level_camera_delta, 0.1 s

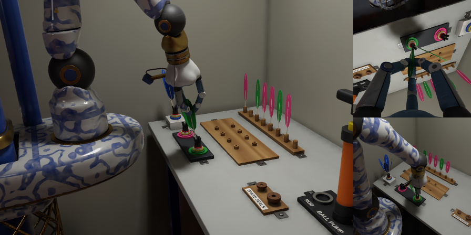R 18 316 920, 15 96 23, 46 -27 84, 1, tips 0 -9 147, 7 4 147, -7 4 146. Base. Camera 475, -2 35 94, 100 6 0

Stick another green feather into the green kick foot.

R500503500500500500499t500504498i497498498m503496498 B500500500
